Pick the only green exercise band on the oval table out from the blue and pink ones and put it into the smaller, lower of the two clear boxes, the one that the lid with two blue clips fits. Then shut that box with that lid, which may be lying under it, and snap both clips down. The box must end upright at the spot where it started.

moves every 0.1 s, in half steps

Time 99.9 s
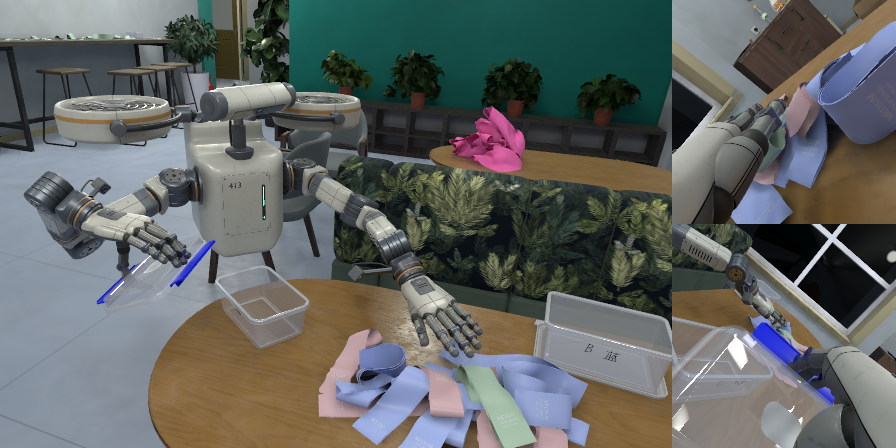C523 R421605442542591493589458485096t515478618i521613620m504613623r487611620l472604602e359615492 L552637428529590467474541587031t556396574i527355595m504347602r482355598l460377585e520609532

Rt496512503i501490504m500490502r502491503 L508514497497496503500
L517524492493494506500
L515530491494496504500
L509528495495498502500
L505530498
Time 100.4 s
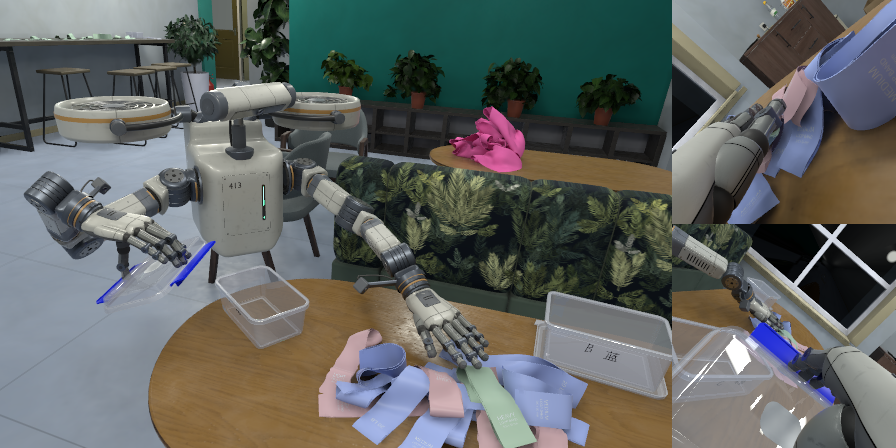C523 R421605442542591493589458485096t515478618i522613620m504613623r489612620l472604602e359615492 L555643427527589464469544585031t556396574i527355595m504347602r482355598l460377585e517611530

L503526499
L499522502504500502500
L498516505507500503500
L493504510509500504500
L492496514509500504500
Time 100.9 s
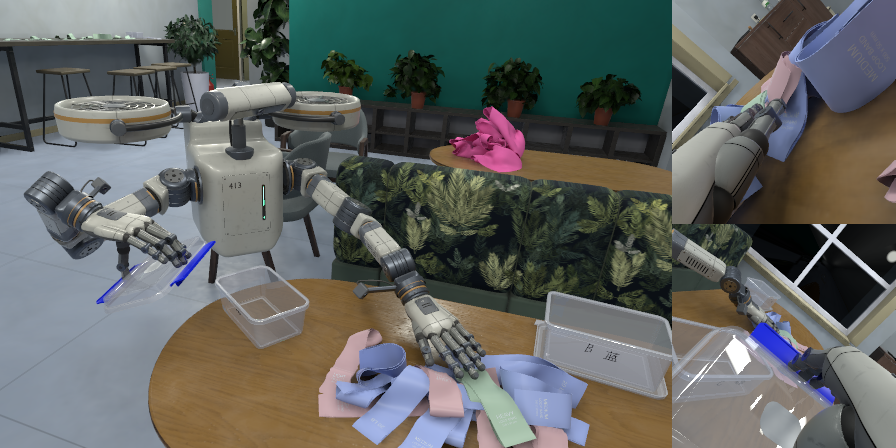C523 R421605442542591493589458485096t515478618i522613620m504613623r489612620l472604602e359615492 L554647428525591468469539587031t556396574i527355595m504347602r482355598l460377585e515612529

L494494517509500504500
Rt497511503i500491503r500490503 L493494516511500505500
L493494516509500504500
L491494516507500503500
L492498518507500503500
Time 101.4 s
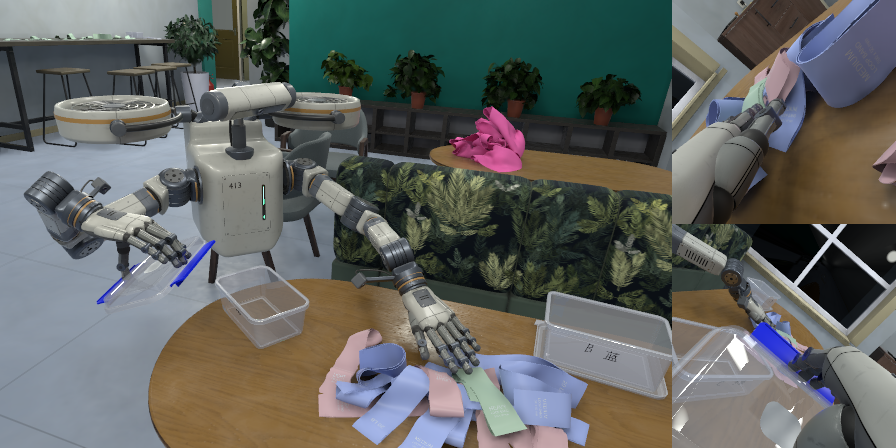C523 R421605442542591493589458485096t515478618i522613620m504613623r488611620l472604602e359615492 L552646433522594476467531589031t556396574i527355595m504347602r482355598l460377585e520612532

L490498517507500503500
L492496518507500503500
L490496517507500503500
L492498518505500502500
L492498518505500502500
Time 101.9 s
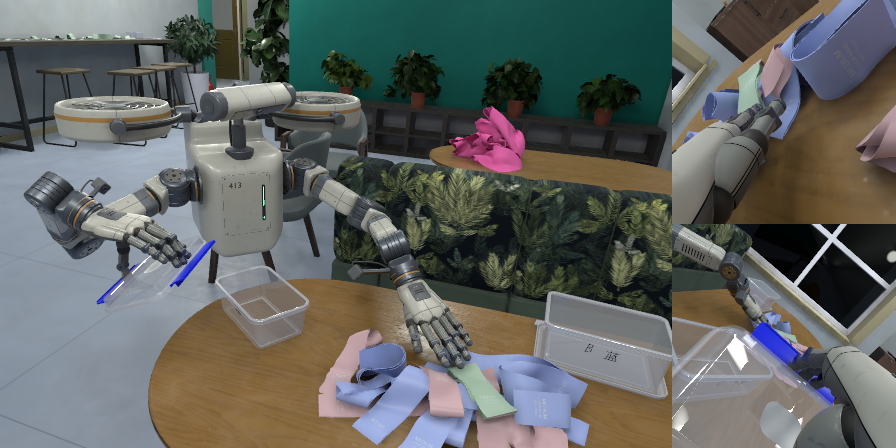C523 R421605442542591493589458485096t515478618i521613620m504613623r488611621l472604602e359615492 L549645438520596481467525591031t556396574i527355595m504346602r482355598l460377585e524613536

L493498516505500502500m501500500
L489498515505500504500
hold
L498500504
hold
hold
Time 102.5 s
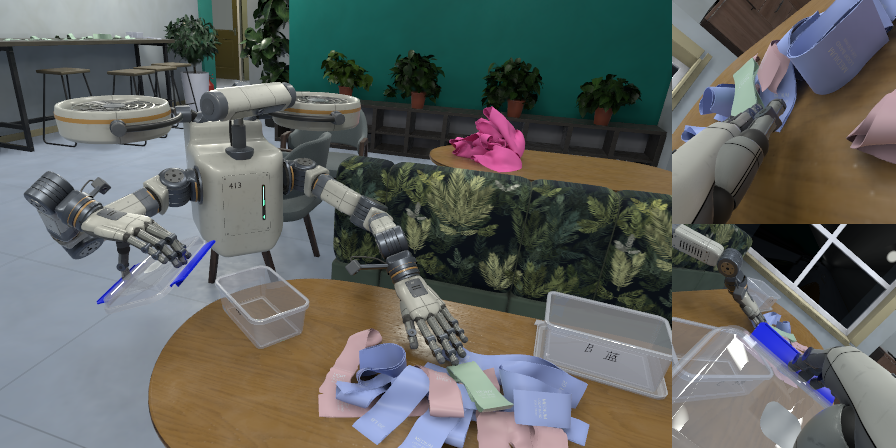C523 R421605442542591493589458485096t515478618i521613620m504613623r488611621l472604602e359615492 L548645441518597484466522592031t556396574i527355595m504346602r482355598l460377585e527613538

L503478497498500499500
L505460494495500498500
L507464484491500496500
L512484473492500494500
L515498467492500494500
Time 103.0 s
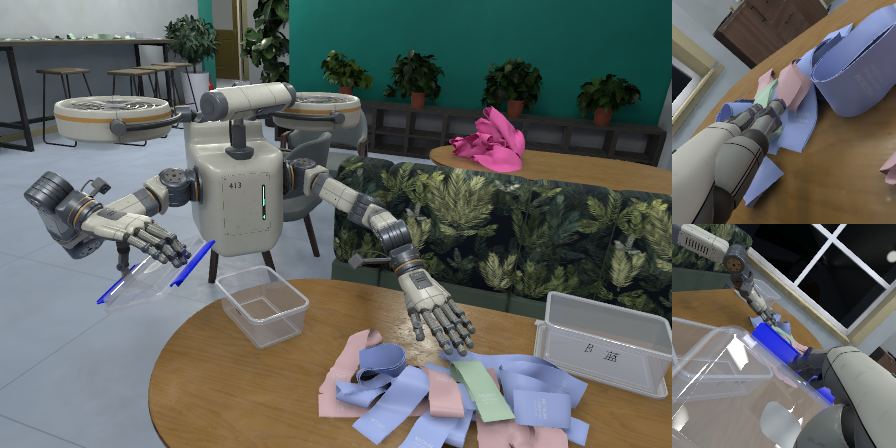C523 R421605442542591493589458485096t515478618i521613620m504613623r488611621l472604602e359615492 L550638436521595478467528590031t556396574i527355595m505346602r482355598l460377585e525610536

Rt496512503i500490504m501490502r500491502 L516506470491500496500
L510518483
L503528493
Rr500492502 L501532498
L500530500
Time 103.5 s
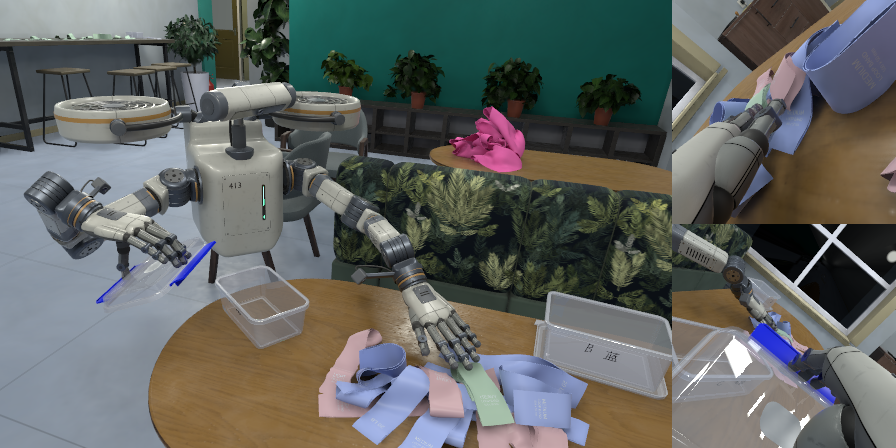C523 R421605442542591493589458485096t515478618i521613620m504613623r488611620l472604602e359615492 L552644433522594475467531589031t556396574i527355595m505346602r482355598l460377585e520611533

Rt496510503i500491503r500493502 L497516507502500501500
L493506515505500502500
Rm501491502 L493498521507500503500
Ri500492503 L491498520507500503500e519496515
Rm500491502 L491498520507500503500
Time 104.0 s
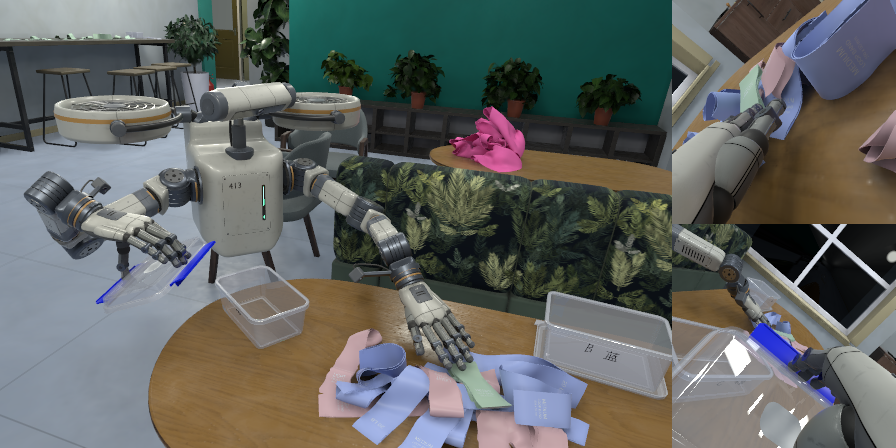C523 R421605442542591493589458485096t514477618i521613620m504613623r488611620l472604602e359615492 L550646437520596480467526591031t556396574i527355595m505346602r482355598l460377585e524613536

L491496520507500503500
L491498520505500502500
L492498518505500502500
Rt497509503 L491498520505500502500m500501501
L491496520505500502500
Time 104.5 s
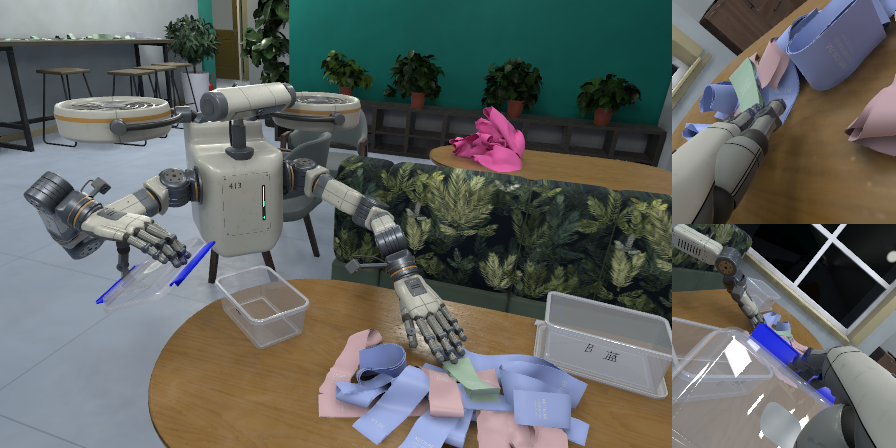C523 R421605442542591493589458485096t514477618i521613620m504613623r488611620l472604602e359615492 L547645443518597485466521592031t556396574i527355595m504347602r482355598l460377585e528613539

L491498520505500502500
L491494516
Rt498509502i500494502m500493501r501494502 L496474509
Rt498508502 L499450502502500501500
L501438498
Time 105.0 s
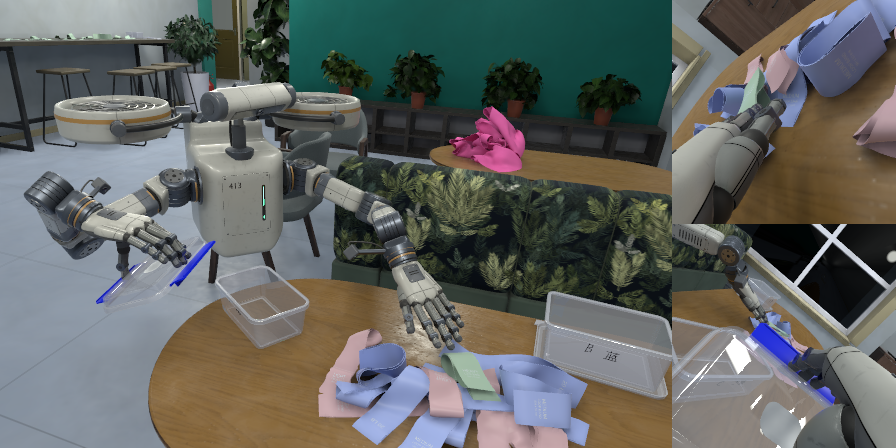C523 R421605442542591493589458485096t515477618i521613620m504613623r488611620l472604602e359615492 L546637445517598487465518592030t556396574i527355595m504347602r482355598l460377585e530611541

Rt497512504i500492503m501491502 L499442497
Rt497514504i500491503r500493502 L501466498
hold
Rm500491502 L500500500
Rm500490502
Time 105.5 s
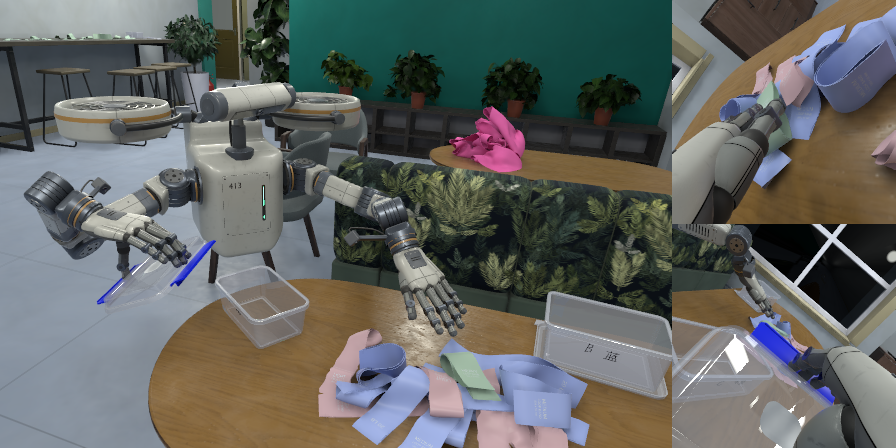C523 R421605442542591493589458485096t515478618i521614620m504613623r488612620l472604602e359615492 L546631445517598487466518592030t556396574i527355595m505347602r482355598l460377585e529607539

L500500500i500502502l500499499
Lt510508504i499507507m500502502r500501501
Lt522533521i499515516m501513511r501525518l500507506
Lt514563539i498529523m501529519r504571519l506543520
Lt481586546i498530521m502536519r507598486l515576502
Lt442588531i498521512m501533512r507577450l517574471
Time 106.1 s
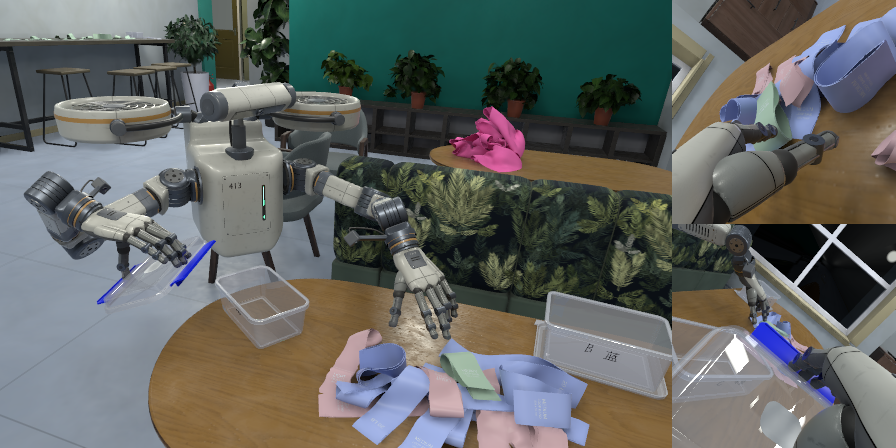C523 R421605442542591493589458485096t515478618i521614620m504613623r488612620l472604602e359615492 L546631445517598487466518592059t573452611i525383619m506374620r486424617l472418603e529607539

Lt449558513i499512505l507543457
Lt465531499r501506474l505512473
Lm500503500r500500493l504500490
L501498498t493495500i500504500m500507500l502499496
L507492490492502499500t496485501i500509500m500513500r500500499l502499497
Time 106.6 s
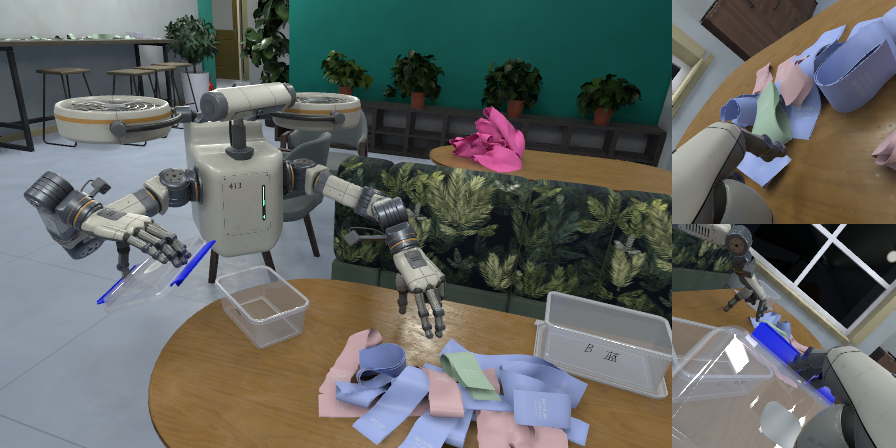C523 R421605442542591493589458485096t515478618i521614620m504613623r488612620l472604602e359615492 L546631445517598487465518592096t517510624i523400626m506395625r490460566l478461561e529607539

L511486481481502498500t498485501m500512500
L515484476479502497500t499488500m500512500
L515484476479502497500t500489500i500506499m500512500
L515482476477502496500t500487500i500510500m500512500
L517484477477502496500t500488500i500510500m500512500
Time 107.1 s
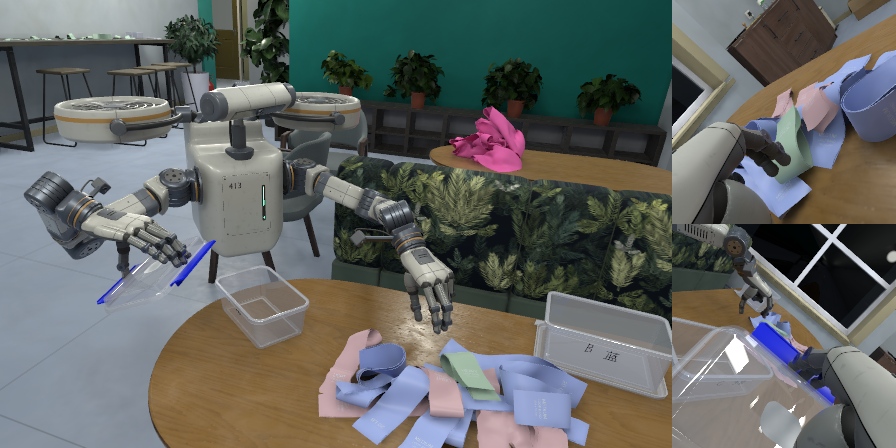C523 R421605442542591493589458485096t515478618i521614620m504613623r488612620l472604602e359615492 L550626438519593469468536588059t515488625i523413626m506415625r490460566l479461560e530608540

L515484476480502495500t500497500i500510500m500511500
L515486476480502495500t500498500i500509500m500505500
L513488475479502497500t500498500i500505500m500504500
L515492476481502498500t500498500
L513496475484502497500t501486497i500507498m500509498r500500498l500500498
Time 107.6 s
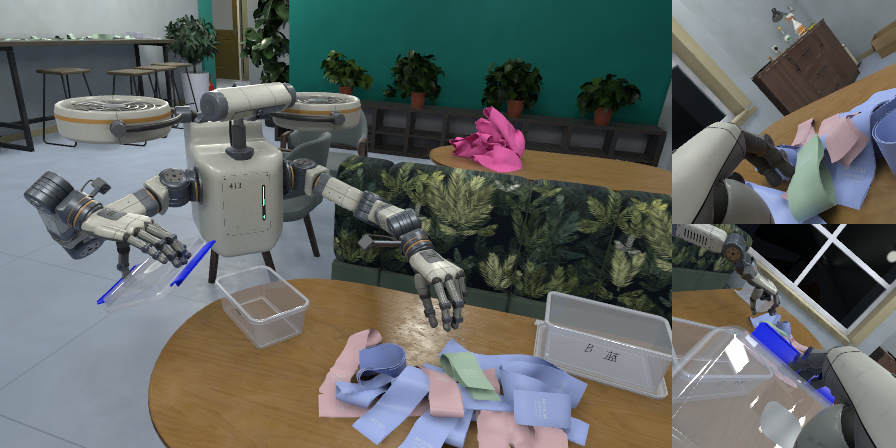C523 R421605442542591493589458485096t515478618i521614620m504613623r488612620l472604602e359615492 L554623431521585452471552580042t515482625i523424626m506425625r490460566l479461560e528610539

L512500477484502497500t500495499i500504499m500503499r500499500l500500499
L511506476486502498500t500501500i500501500m500499500r500500501
L510512478490500498500t499507501l500500501
L508516477492500499500
L509516480492500499500
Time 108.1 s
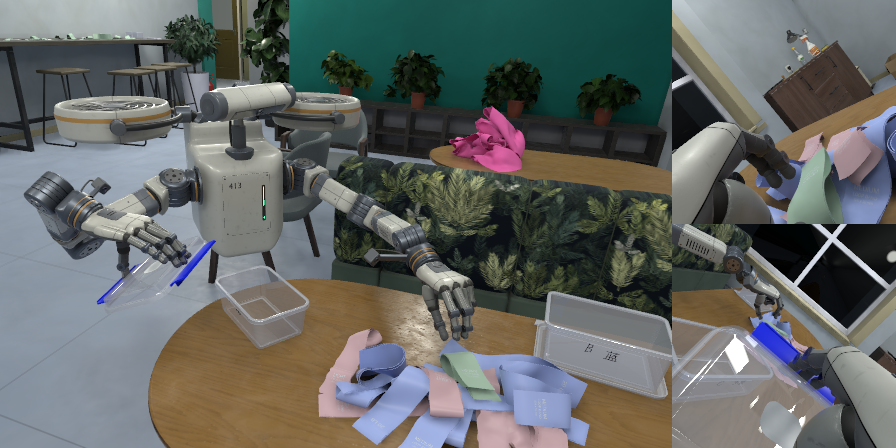C523 R421605442542591493589458485096t515478618i521614620m504613623r488612620l472604602e359615492 L557625424522579442473562574039t515480624i523426625m506426625r490460566l478461560e524611535

L507516485494500499500
L507518490496500498500
L503520493
L502520496498500499500
L502522496
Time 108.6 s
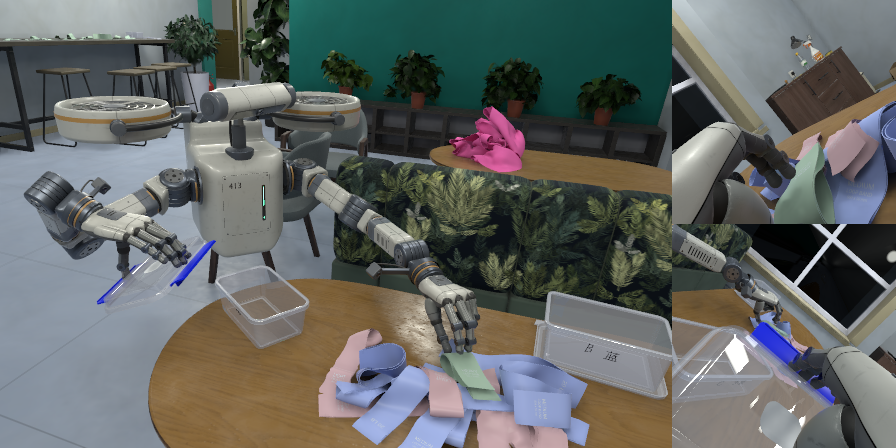C523 R421605442542591493589458485096t515478618i521614620m504613623r488612620l472604602e359615492 L559629422523576439474565572040t515481624i523426625m506426625r490460566l478461560e519611531

L502522496
hold
L502502501
hold
Rt497512503i500490504 L500502500
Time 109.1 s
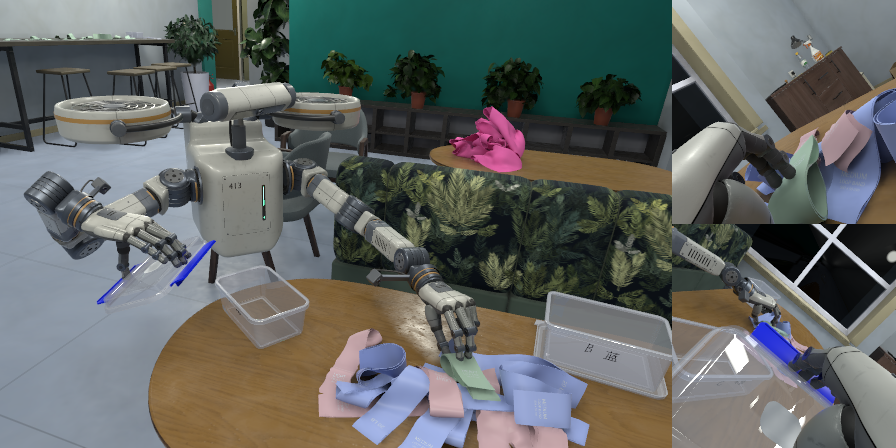C523 R421605442542591493589458485096t515478618i521614620m504613623r488612620l472604602e359615492 L559632421523576439474565572040t515481624i523426625m506426625r490460566l478461560e517611530

hold
hold
hold
Lt500495500i500505500m500504500
hold
Lt500495500i500505500m500504500
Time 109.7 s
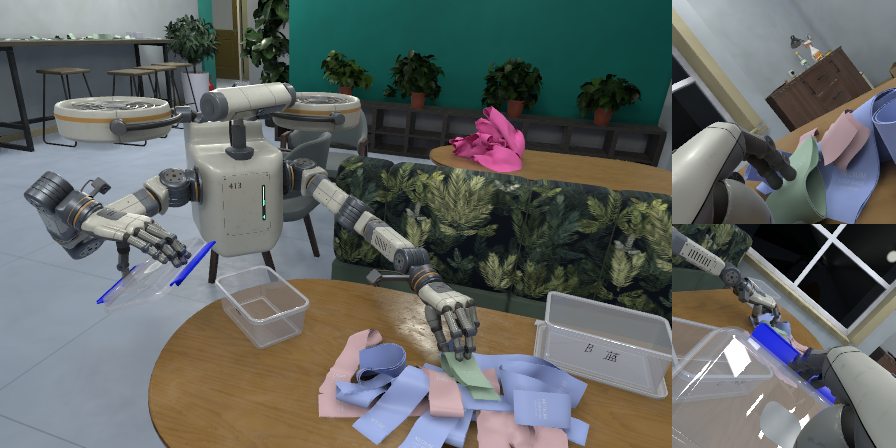C523 R421605442542591493589458485096t515478618i521614620m504613623r488612620l472604602e359615492 L559632421523576439474565572034t515478624i523430625m506429625r490460566l478461560e517611530

Lt500496500i500505500m500504500
Lt500496500i500505500m500504500
Lt500496500i500505500m500504500
Lt500496500i500506500m500504500
Lt500496500i500506500m500504500
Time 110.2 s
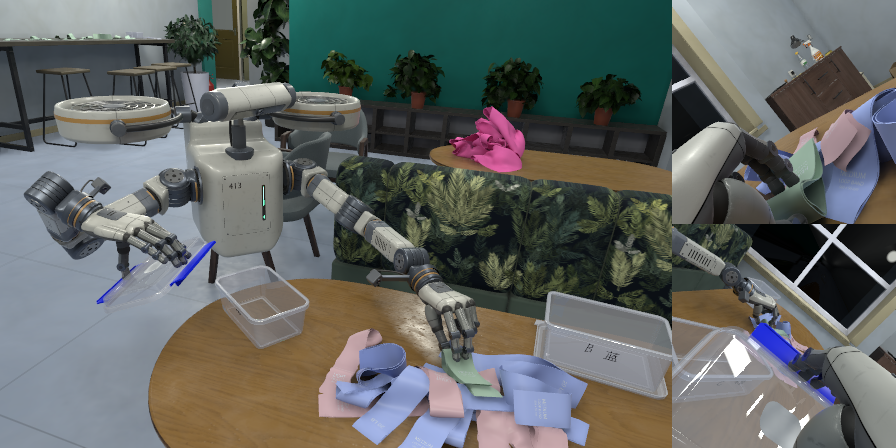C523 R421605442542591493589458485096t515478618i521614620m504613623r488612620l472604602e359615492 L559632421523576439474565572021t515472624i523438626m506435625r490460566l478461560e517611530

Lt500496500i500506500m500504500
Lt500496500i500506500m500504500
Lt500496500i500506500m500504500
Rt497511503r501492502 Lt500495500i500506499m500505500
Lt500495500i500507499m500505500
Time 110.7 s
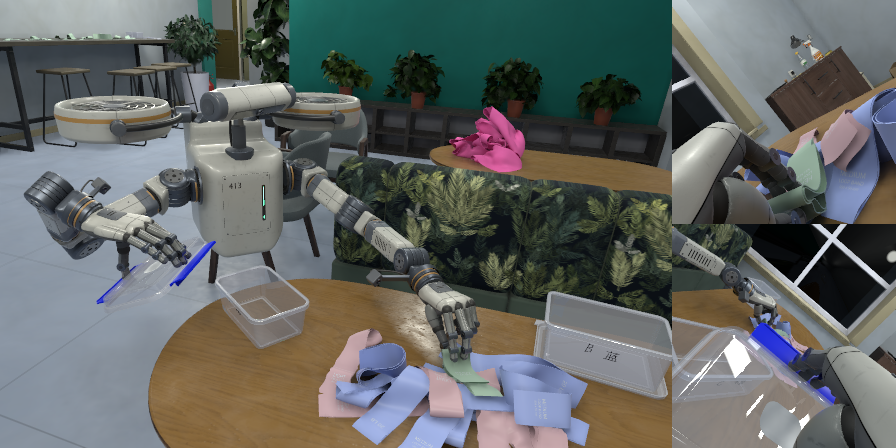C523 R421605442542591493589458485096t515478618i521614620m504613623r488612620l472604602e359615492 L559632421523576439474565572009t515467625i524446626m506441625r490460566l478461560e517611530

Lt500495500i500506499m500505500
Lt499494500i500505500m500505500
Lt499493500i500505499m500505500
Lt500492499m500506500
Lt500497498m500507499
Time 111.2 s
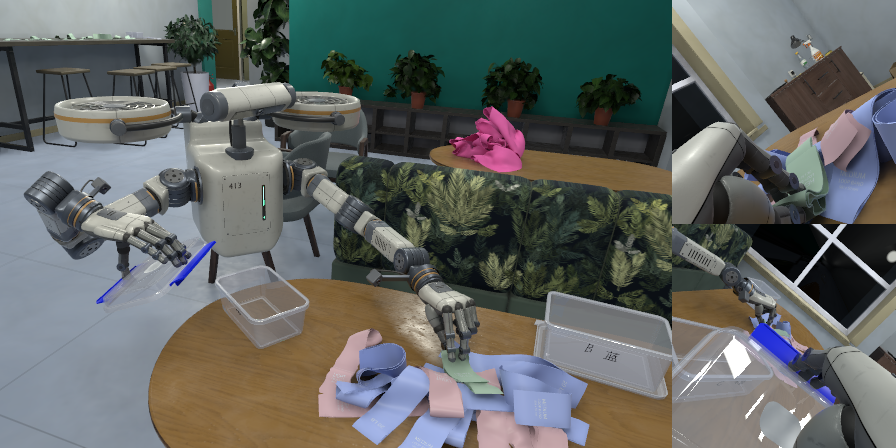C523 R421605442542591493589458485096t515478618i521613620m504613623r488612620l472604602e359615492 L559632421523576439474565572003t515465626i525449626m506446627r490460566l478461560e517611530

Lt500497498i498502499m500508498
Lt500485496i497507498m500506497r500500499
Lt502469489i495513494m499510493r500500497l501500498
Lt505457480i493519491m498516489
Rt496510502i500491503m500491501r500493502 Lt505456476i492522489m497519487r500500497l501500497
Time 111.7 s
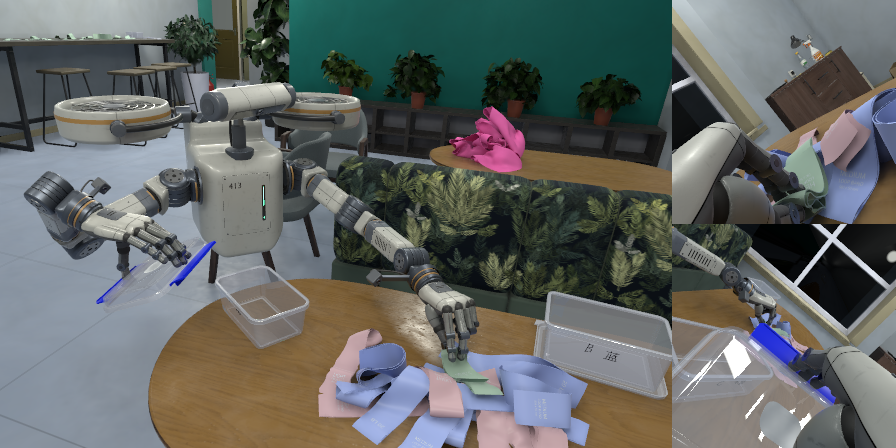C523 R421605442542591493589458485096t515478618i521613620m504613623r488612620l472604602e359615492 L559632421523576439474565572000t516463625i525449626m507448626r490460564l479461558e517611530

L500502500t505457477m497519488r500500497l501500497
Lr500500497
Rt497512503i500490503m501491502 L500504500r500500497l500500498
Lr500500497l500500498
Ll500500498
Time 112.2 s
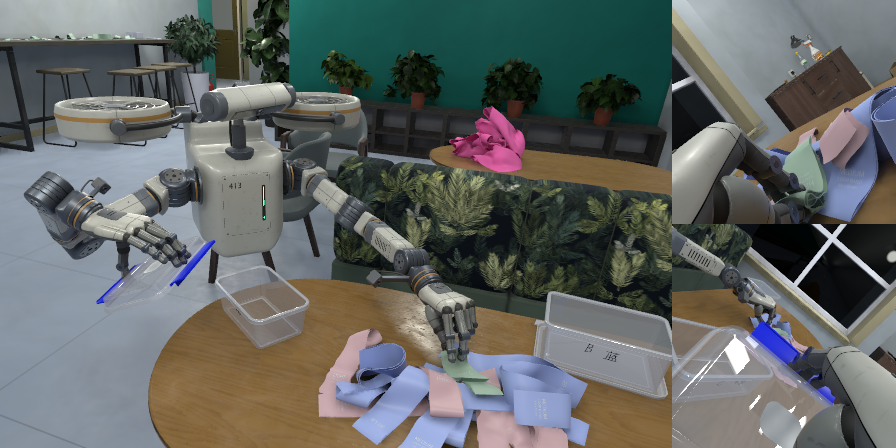C523 R421605442542591493589458485096t515478618i521613620m504613622r488612620l472604602e359615492 L559633421523576439474565572000t516463625i525449626m506448626r490460560l479461554e517611530

L499502502r500499497l500499498
L499504502l500499498
hold
L500504500r499499499l500499499
Ll500499499
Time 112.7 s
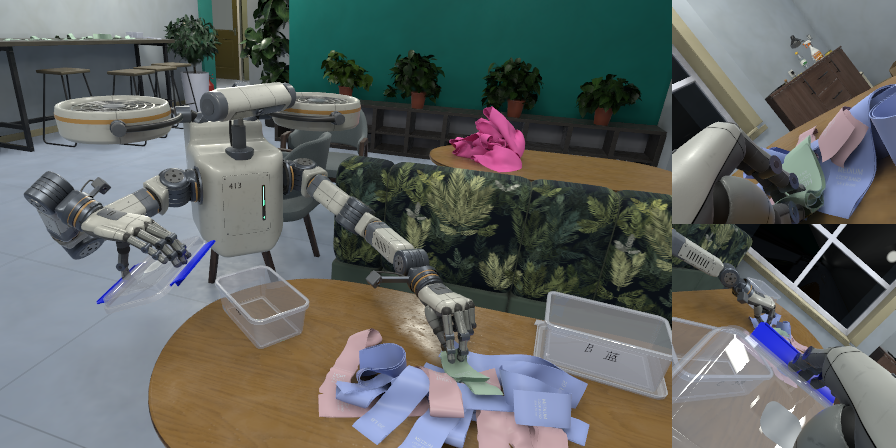C523 R421605442542591493589458485096t515478618i521613620m504613622r488612620l472604602e359615492 L559633422523576439474565572000t516463625i525449626m506448626r490459557l478459552e517612530

L500504500r500499499
Lr500499499l500499499
Lr500498499
L500498500
L499484502
L498466504
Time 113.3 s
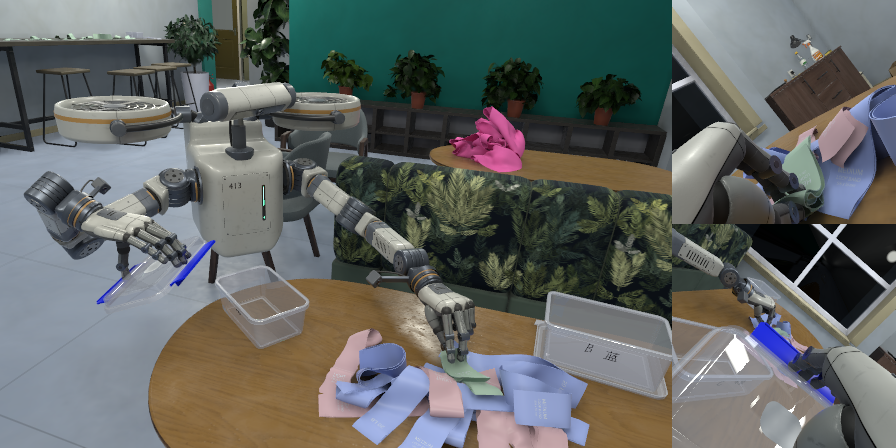C523 R421605442542591493589458485096t515478618i521613620m504613622r488612620l472604602e359615492 L559632422522576439474565572000t516463625i525449626m506448626r490457556l478458551e518612531

L498458505
L498456504
L498458504e514480508
L498460504
L499478502
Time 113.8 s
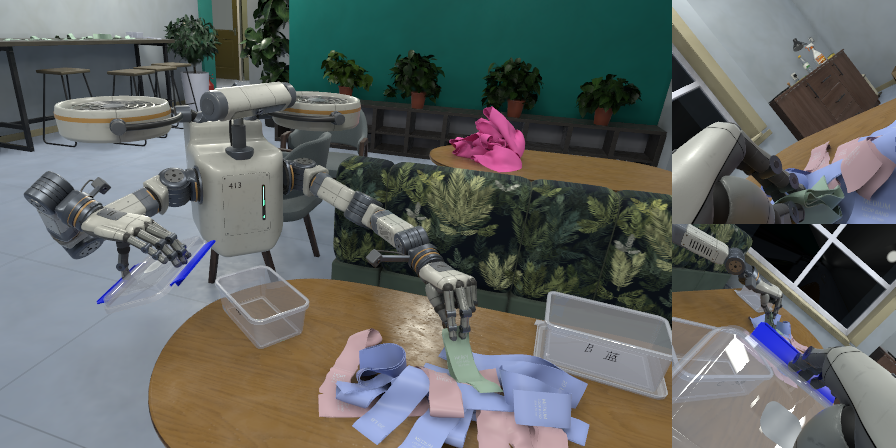C523 R421605442542591493589458485096t515478618i521613620m504613622r488612620l472604602e359615492 L558621423523576439474565572000t516463625i525449626m506448626r490457556l478458551e523608534

L500492500
hold
hold
hold
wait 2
R500492500 L500494500
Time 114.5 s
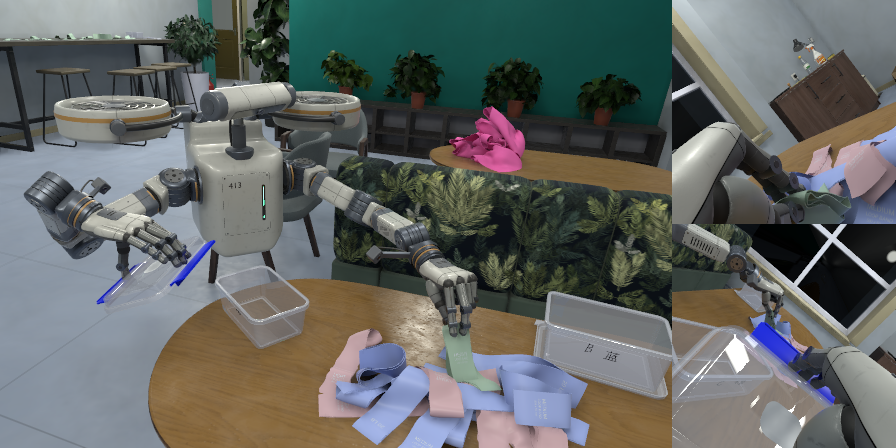C523 R421605442542591493589458485096t515478618i521613620m504613622r488612620l472604602e359615492 L558620423523576439474565572000t516463625i525449626m506448626r490457556l478458551e523608534

R500480500m499490502e503482499 L500482500e502482501
R500466500e500468500 L499466502e502466501
R500454500e500456500 L500454500e500454500
R500450500e503454497 L500452500e498452499
R500454500e503456497 L500452500e500456500
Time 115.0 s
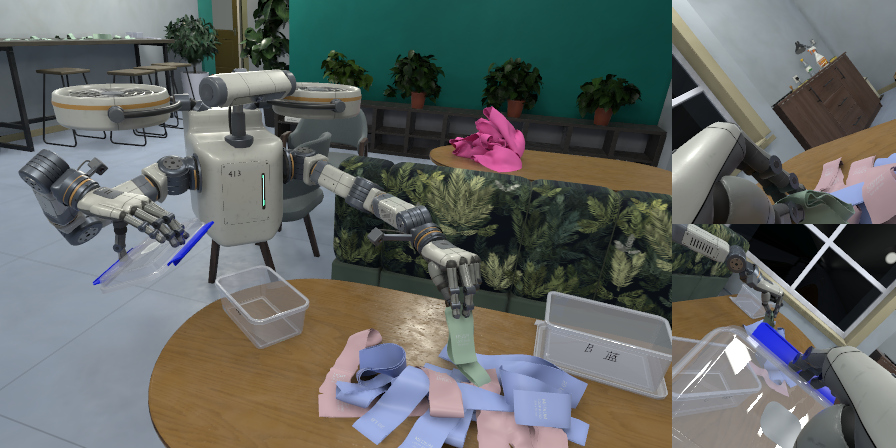C523 R421594442542591493589458485096t515478618i521613620m503613622r488612620l472604602e359606492 L558609423522576439474565572000t516463625i525449626m506448626r490457556l478458551e523599534

R500454500e501456498 L500452500e500456500
R500462500e500462500 L500462500e500462500
R500464500e499464502 L500466500e500464500
R500462500e500462500 L500462500e500462500
R500460500e500460500 L500460500e500460500
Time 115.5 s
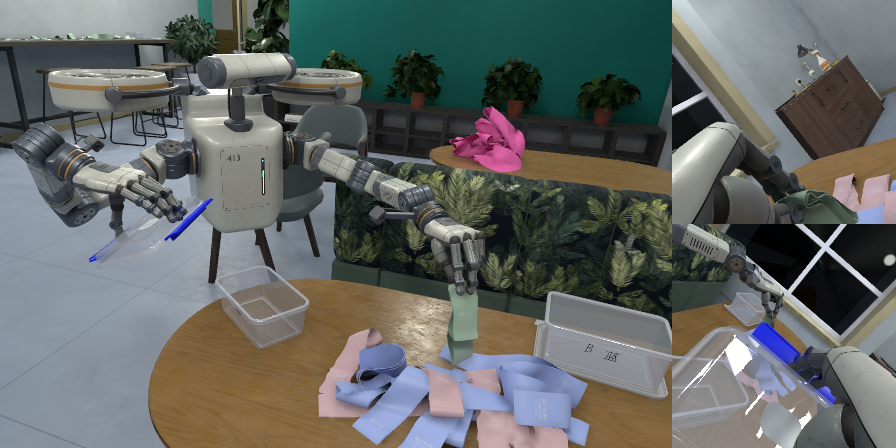C523 R421583442542591493589458485096t515478618i521613620m503613622r488612620l472604602e360595491 L558598423523576439474565572000t516463625i525449626m506448626r490457556l478458551e523588534

R500462500e500460500 L500462500e500460500
R500470500e496464505 L500470500e500464500
R500484500e496478505 L500484500e500478500
hold
hold
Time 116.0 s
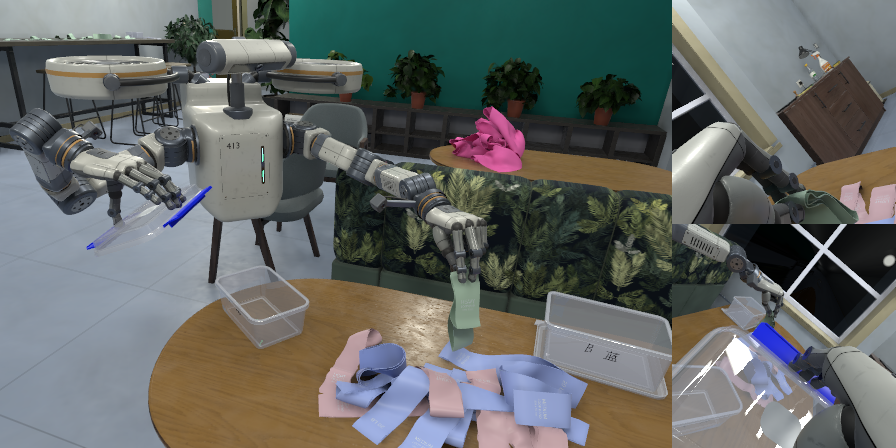C523 R421578442542591493589458485096t515478618i521613620m503613622r488612620l472604602e359588492 L558593423523576439474565572000t516463625i525449626m506448626r490457556l478458551e523580534

hold
hold
hold
hold
L487480520504500502500
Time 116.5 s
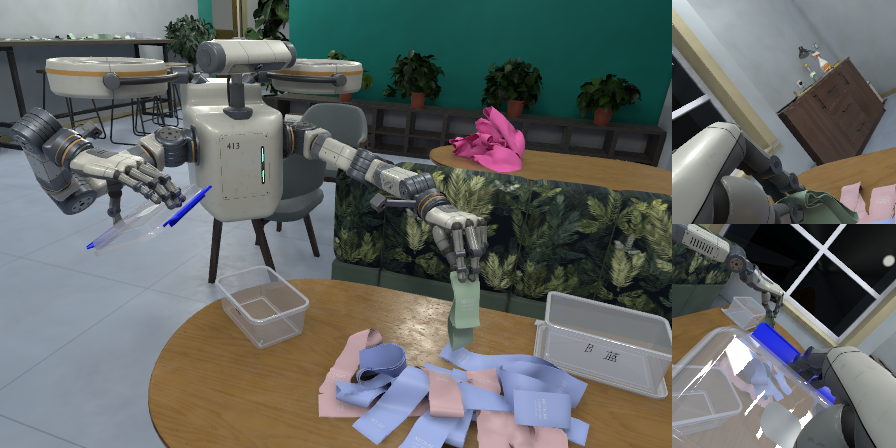C523 R421578442542591493589458485096t515478618i521613620m503613622r488612620l472604602e359588492 L558593423522577440474564572000t516463625i525449626m506448626r490457556l478458551e523580534

L474462539507500503500
L463458547507500503500
Rm501490502 L452466542507500503500
L434476538507500503500
L422488531507502503500
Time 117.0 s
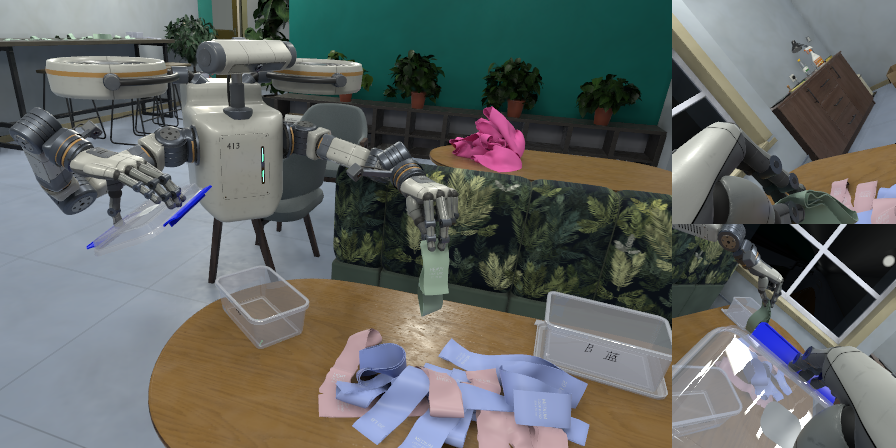C523 R421578442542591493589458485096t515478618i521613620m504613622r488612620l472604602e359588492 L544584435520581444472559576000t516463625i525449626m506448626r490457556l478458551e533582544

L412494526507502503500
L411496523508500501500
L409496523508500501500
L409496523507502503500e492494490
L409498523507502503500
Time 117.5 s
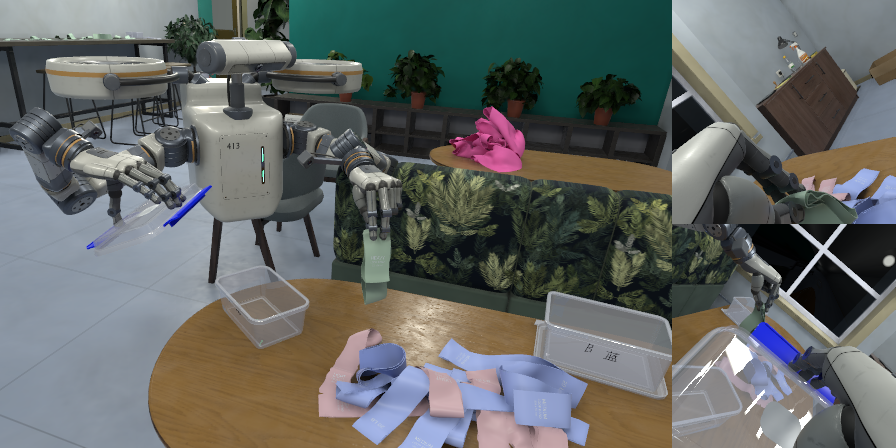C523 R421578442542591493589458485096t515478618i521613620m504613622r488612620l472604602e359588492 L519583441518584449472554579000t516463625i525449626m506448626r490457556l478458551e532583543

L409496523507500503500
L409496523507500503500
L411496523507500503500
L408496524508502501500
L408496524508502501500
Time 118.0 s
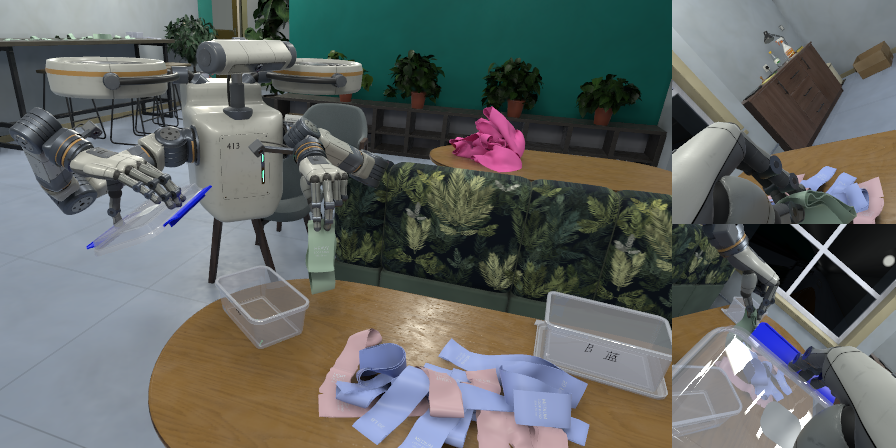C523 R421578442542591493589458485096t515478618i521613620m504613622r488612620l472604602e359588492 L494582448516588455471548583000t516463625i525449626m506448626r490457556l478458551e524581535

L408496524507500503500e458480466
L411496523505500502500
L413496522505500502500
L413496522507500503500
L441498515
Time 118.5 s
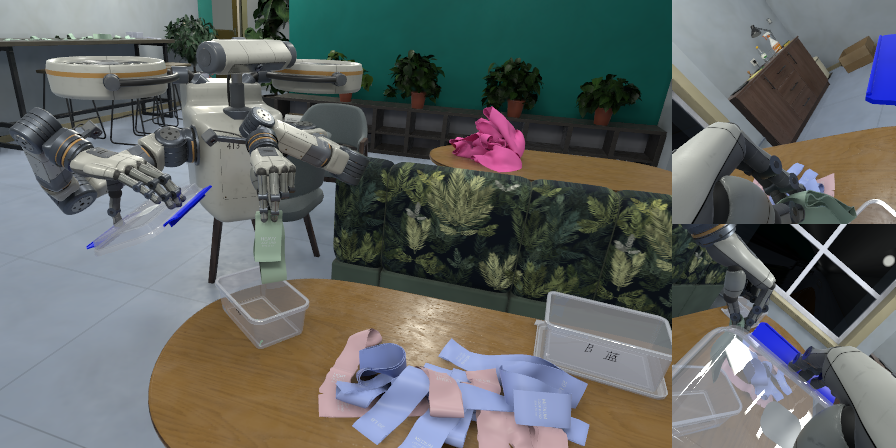C523 R421578442542591493589458485096t515478618i521613620m504613622r488612620l472604602e359588492 L470581454514590460470543585000t516463625i525449626m506448626r490457556l478458551e511577526

L478498505
hold
hold
L500500500
hold
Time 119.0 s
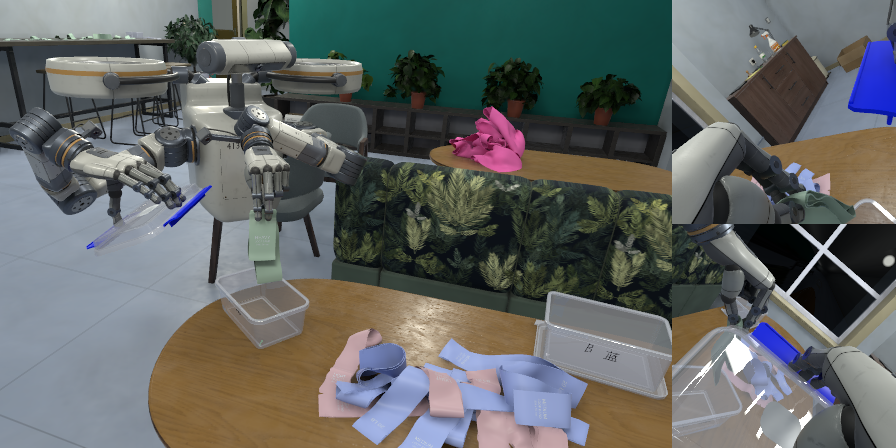C523 R421578442542591493589458485096t515478618i521613620m504613622r488612620l472604602e359588492 L469581455514591460470542585000t516463625i525449626m506448626r490457556l478458551e510577525

hold
hold
hold
hold
hold
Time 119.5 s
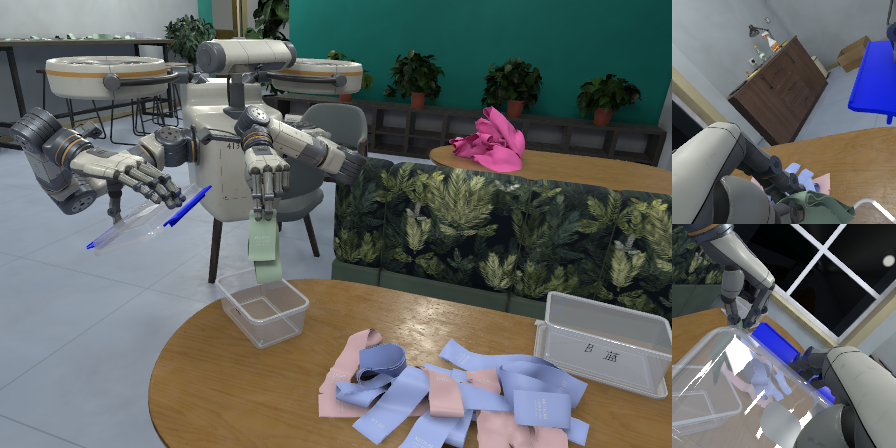C523 R421578442542591493589458485096t515478618i521613620m504613622r488612620l472604602e359588492 L469581455514591460470542585000t516463625i525449626m506448626r490457556l478458551e510577525

hold
hold
hold
hold
hold
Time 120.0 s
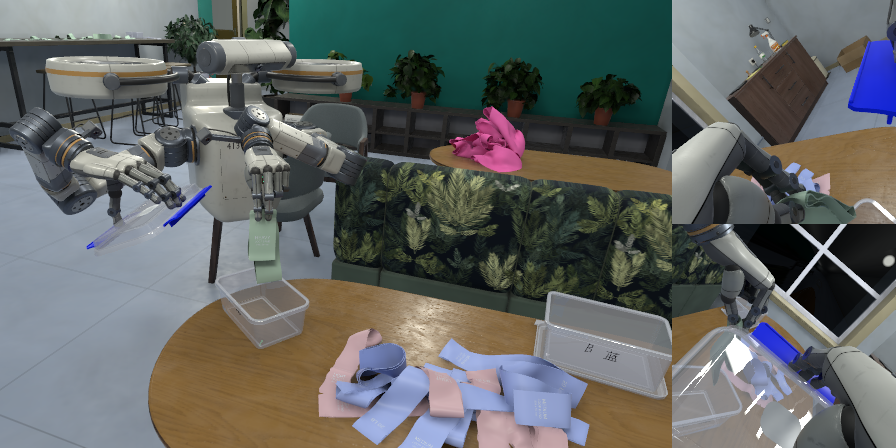C523 R421578442542591493589458485096t515478618i521613620m504613622r488612620l472604602e359588492 L469581455514591460470542585000t516463625i525449626m506448626r490457556l478458551e510577525

hold
hold
hold
L499532497
L497566497
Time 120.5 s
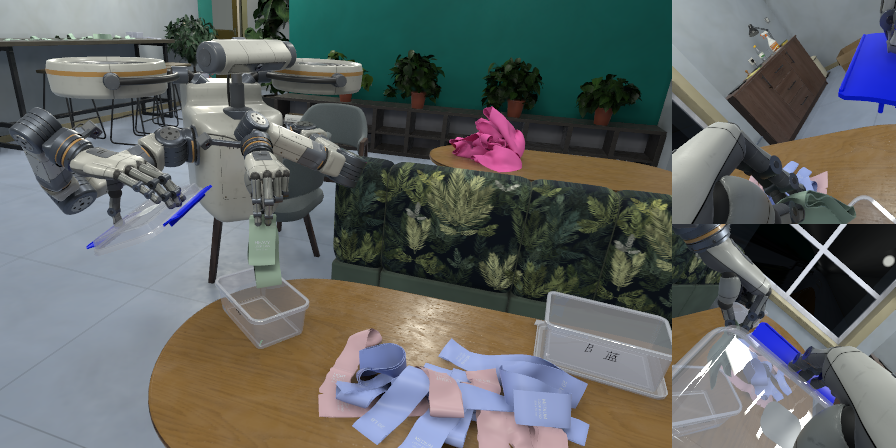C523 R421578442542591493589458485096t515478618i521613620m504613622r488612620l472604602e359588492 L469586454514591460470542585000t516463625i525449626m506448626r490457556l478458551e510579525

R500500500 L499580497
L498576499
L496572500e507534510
L492572503
L490566507
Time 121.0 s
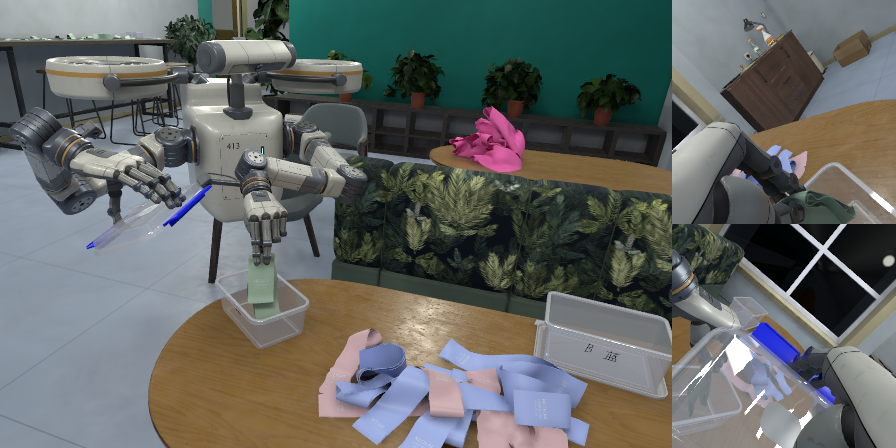C523 R421578442542591493589458485096t515478618i521613620m504613622r488612620l472604602e359588492 L467606454514591460470542585000t516463625i525449626m506448626r490457556l478458551e511590528

L490564508
L489564510
L488560512
L486560511e497522507
L487558509i492521489e495522506
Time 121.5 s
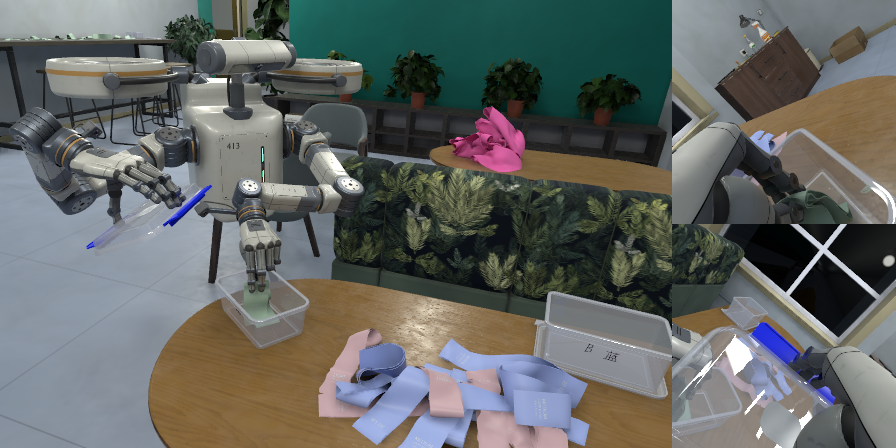C523 R421578442542591493589458485096t515478618i521613620m504613622r488612620l472604602e359588492 L464623457514591460470542585000t516463625i525449626m506448626r490457556l478458551e510599530

L493536506t503469485i495513494m499510492r500501502l500501501
Lt500493496i499496499m500495498r500501504l501502505
L500500500t499510499i499487499m500484499r500503507l501502507
Lt499515499i500483500m499483500r500502508l501502506
Lt499517500i499483499m499485500l500501504
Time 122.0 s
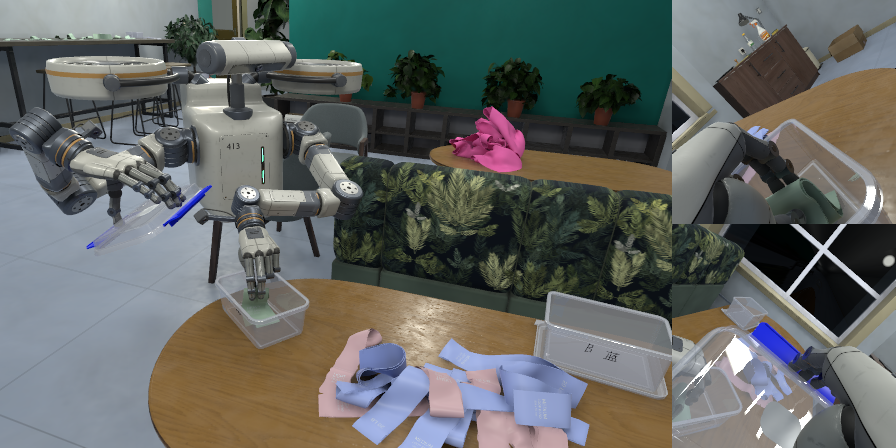C523 R421578442542591493589458485096t515478618i521613620m504613622r488612620l472604602e359588492 L463626457514591460470542585023t515472624i524435626m506432625r490460564l479461558e510601531

Lt500509500i499492499m499494500r500500502l500500502
Lt500502501i499499500m500500501r500500501
Lt500496500i500500501m500499500
Lt501488498i500503500m500503499r500500499l501500499
Lt502479495i499508498m500507497r500500497l501500497
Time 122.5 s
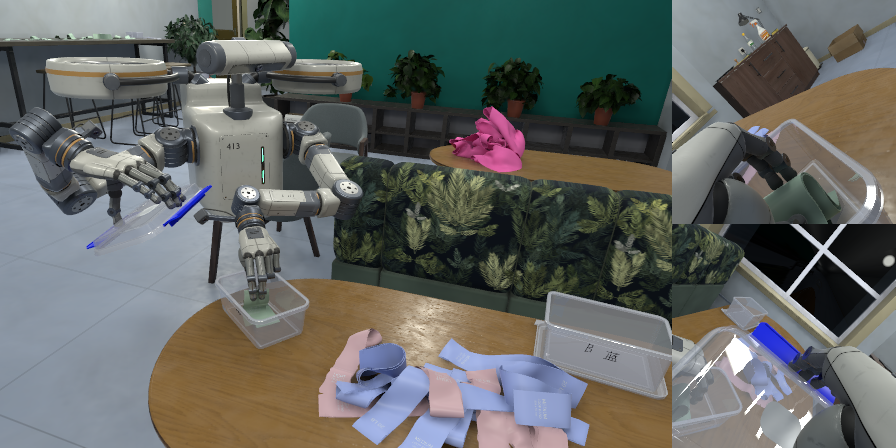C523 R421578442542591493589458485096t515478618i521613620m504613622r488612620l472604602e359588492 L463626457514591460470542585025t515471623i523431625m506430624r490460565l479461559e510601531

Lt502481495i499509498m500508498
Lt501490497i500505499r500500497
Lt500500501i500501500m500501500r500500497l500500498
Lt499505502m500499501l500500498
Lt499506503i500498501r500500497l500499498
Lt499505502m500499501r500499498l500499498
